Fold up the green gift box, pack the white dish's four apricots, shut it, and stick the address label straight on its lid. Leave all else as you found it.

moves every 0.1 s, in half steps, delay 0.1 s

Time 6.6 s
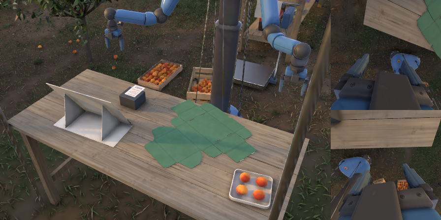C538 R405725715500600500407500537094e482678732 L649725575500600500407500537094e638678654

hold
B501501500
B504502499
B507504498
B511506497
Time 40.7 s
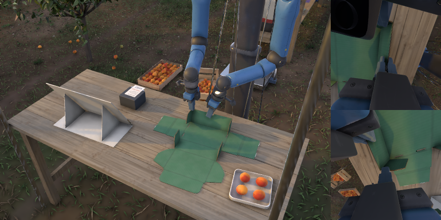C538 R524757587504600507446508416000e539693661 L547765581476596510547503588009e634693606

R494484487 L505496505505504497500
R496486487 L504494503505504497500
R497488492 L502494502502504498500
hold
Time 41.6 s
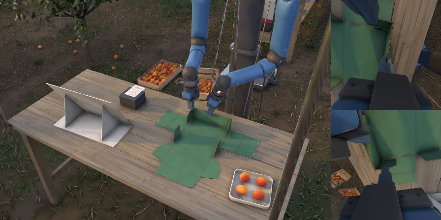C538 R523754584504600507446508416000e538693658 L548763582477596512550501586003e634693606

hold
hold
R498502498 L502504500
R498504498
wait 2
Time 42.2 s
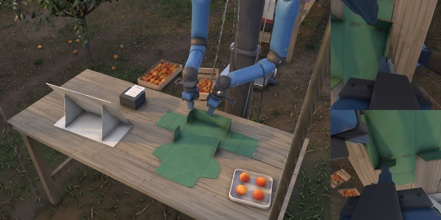C538 R523754584504600507446508416000e538693658 L548763582477596512550501586003e634692606

R492498485498500502540 L500504500
R480498467496498501540 L500506500
R463500444494496503540 L500508500
R450500424491496507540
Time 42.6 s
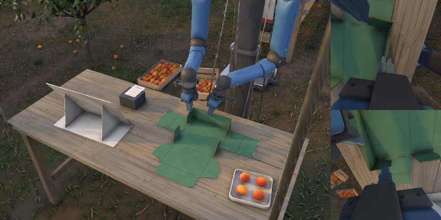C538 R520754579503600504447506416000e537692655 L548763582477596512550501586003e634692606

R444500411489496507540 L500510502
R442502407489494507540 L502512502
R443516413487496508540 L502514502
R452534427487498508540 L502516502
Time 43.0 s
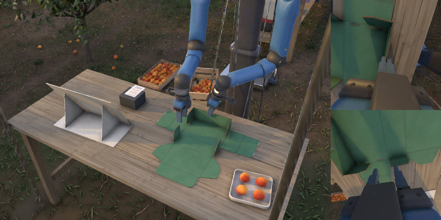C538 R506756558497600495450494414058e531689636 L548763582477596512550501586002e634692606

R470558455491498505536
R487570480 L502518502
R497564495 L502520502
R498546498 L502522502
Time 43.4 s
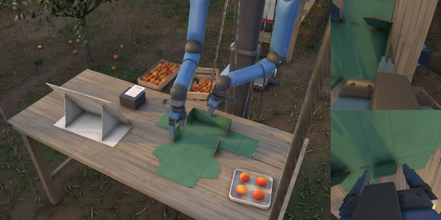C538 R502767551496600491451490413094e529687630 L548763582476596512550502587002e634692606

R498524498
hold
hold
L502522502
hold
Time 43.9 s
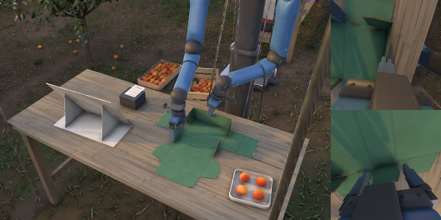C538 R502772551495599491451490413094e528686628 L548763582476596512550502587002e634692606

hold
hold
R496502497
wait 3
R501504504 L502520502
R505506511 L502518502
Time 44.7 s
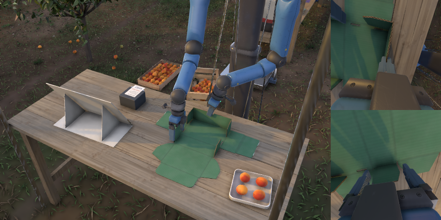C538 R502772551495599491451490413094e528686628 L548763582476596512550502587002e634692606

R504508515
R504502513 L502516502
R506490513
R508478515502500498500
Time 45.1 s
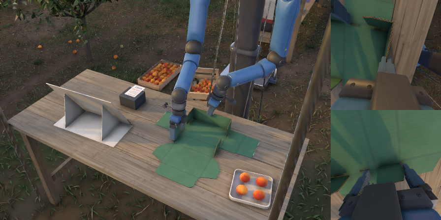C538 R503772554495599491451490414094e529688632 L548763582476596512550501587002e634693606

R515468526506500499500
R519464537508500497500
R524466544507500495500
R527474550509500495500
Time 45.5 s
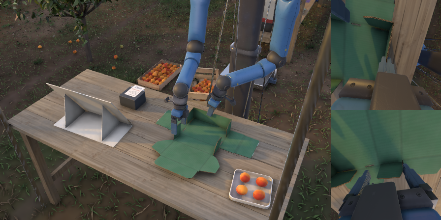C538 R506765558495600493451491413094e531689637 L548763582477596513551501586003e634692606

R530484557509500495500
R532494559509500493500
R531504555511500493500
R528514548511500495478
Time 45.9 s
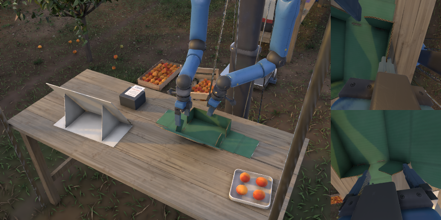C538 R511759568497600495450494413094e535692647 L548763582477596513552501586002e633692606

R519520537
R513524524
R510526514509500493500
R507526505
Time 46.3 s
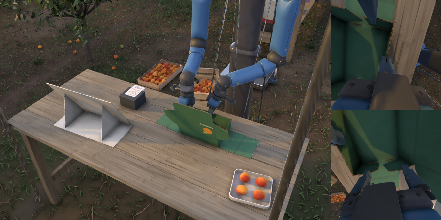C538 R515759575497600496450495413083e537692653 L548763582476596513552501586002e633692606

hold
R502522500
R500522500
hold
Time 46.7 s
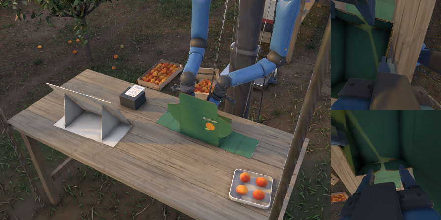C538 R517759575498600497450497413071e537692653 L548763582476596513552502586002e634692606

L498514498502496498531
hold
hold
hold
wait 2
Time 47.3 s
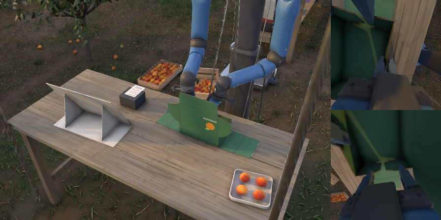C538 R517759575499600497450497413071e537692653 L548765582477596513551501586028e633693606

hold
hold
hold
L497486495500498500500
L495470491500494500500
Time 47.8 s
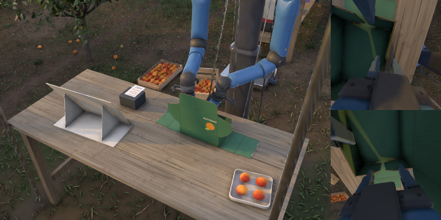C538 R517759575499600498450497413071e537692653 L548765582477596513550501586033e633693605

L498456486500488498500
L503452478501480496500
L510466471501472494500
L517484466503466492500
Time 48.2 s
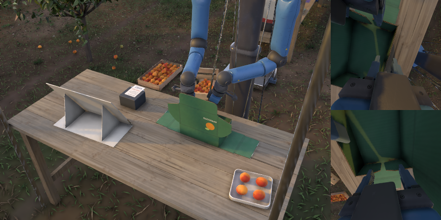C538 R517759575499600498450497413071e537692653 L549755580476597510542500591033e635692606

L519496464503464492500
L521500463503464492500
L521502463505466495500
L521502465505466495500
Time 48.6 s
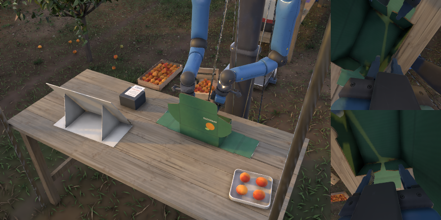C538 R517759575499600498450497413071e537692653 L554753572479598506513496599033e635692607

L519502464503464492500
L517502464503464492500
L517504466503466492500
L517504468503466492495
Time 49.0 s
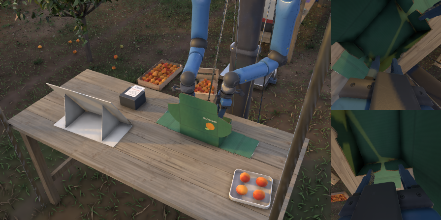C538 R517759575499600498450497413071e537692653 L559753565483598504485494599033e635692607

L512504469503466492500
L510504471503464492500
L510506471501464492500
L508506473501466492500
